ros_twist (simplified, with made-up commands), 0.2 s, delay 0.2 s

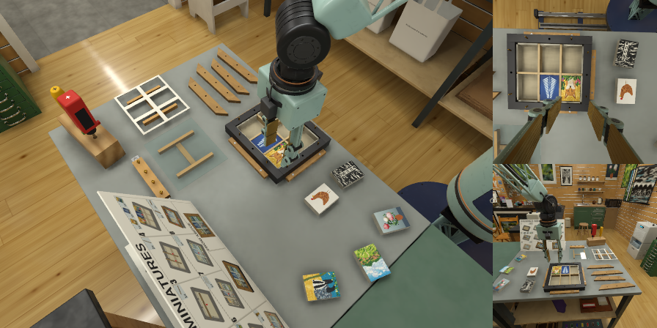R 633 -495 923, 0 -1 -100, 10 100 0, 63. Base. Camera 976 -209 1583, -32 -39 -86, -78 62 1

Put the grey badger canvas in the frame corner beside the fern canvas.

twist: {linear: {x: 0.100, y: 0.246, z: 0.001}, angular: {x: -0.01, y: 0.01, z: -0.35}}
gripper: {position: 0.068}
cmd_vel: {linear: {x: 0.000, y: 0.000}, angular: {z: 0.00}}
